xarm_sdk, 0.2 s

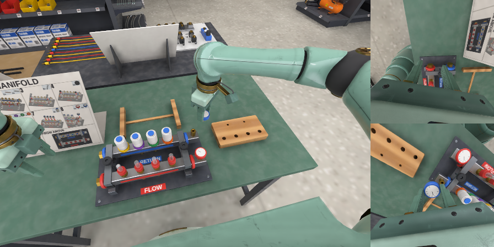R 465 -168 188, 1 0 -100, -70 72 -1, 38. L 371 301 222, 0 1 -100, 96 -27 0, 47. Base. Camera 106 -17 631, 59 -14 -79, -23 -97 0
right.set_servo_cartesian([465.4, -168.0, 188.0, -179.5, 0.3, -135.8])
right.set_gripper_position(297)
left.set_servo_cartesian([370.9, 301.1, 222.5, -180.0, -0.4, 74.2])
left.set_gripper_position(363)
base.move(0.0, 0.0, 0.0)

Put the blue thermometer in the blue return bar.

right.set_servo_cartesian([460.0, -135.7, 185.6, -179.6, 0.4, -135.8])
right.set_gripper_position(8)
left.set_servo_cartesian([371.0, 301.3, 222.4, -180.0, -0.3, 74.2])
